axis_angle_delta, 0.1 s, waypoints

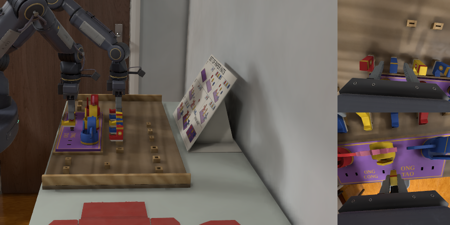R 380 -14 89, 0 0 -100, 0 -100 0, 18. L 547 119 68, 0 0 -100, 0 -100 0, 55. Base. Camera 515 -1694 631, 12 95 -30, 99 -11 4

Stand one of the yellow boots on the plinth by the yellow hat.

right position: 0.2 -0.1 -0.7; rotation: -0.56 -0.82 0.08 0.1; gripper: 1.5
left position: 0.0 0.0 0.0
base: -0.1 -0.1 0.0
